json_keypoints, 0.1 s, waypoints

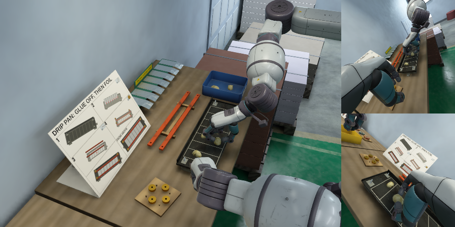R 625 210 72, 14 5 -99, 93 34 14, 11, tips 25 35 133, 26 77 137, 9 56 79. L 583 518 164, 10 -14 -98, -57 81 -17, 34, tips 21 -31 153, 30 -85 155, 6 -85 154. Base. Camera 425 1113 962, 31 -71 -64, -92 -40 0
{"right": {"points": [608.4, 204.1, 190.9, 610.3, 204.6, 69.9, 639.1, 215.2, 74.4], "thumb": [24.6, 35.3, 133.1], "index": [26.3, 77.5, 136.5], "middle": [8.7, 55.8, 78.8]}, "left": {"points": [571.1, 535.0, 281.9, 567.7, 539.6, 159.0, 598.2, 496.2, 168.4], "thumb": [21.5, -30.9, 153.3], "index": [29.8, -85.2, 154.9], "middle": [5.9, -85.2, 154.4]}, "base": [0.0, 0.0, 0.000]}

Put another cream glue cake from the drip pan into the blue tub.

{"right": {"points": [613.2, 185.2, 203.6, 619.6, 187.5, 83.4, 638.2, 194.3, 86.2], "thumb": [23.8, 38.3, 131.2], "index": [27.1, 72.4, 134.5], "middle": [8.8, 55.8, 79.7]}, "left": {"points": [570.6, 534.1, 281.5, 567.1, 538.9, 158.6, 597.7, 495.3, 168.0], "thumb": [21.7, -30.9, 153.4], "index": [29.8, -85.5, 155.0], "middle": [5.9, -85.4, 154.5]}, "base": [0.6, 0.4, 0.000]}
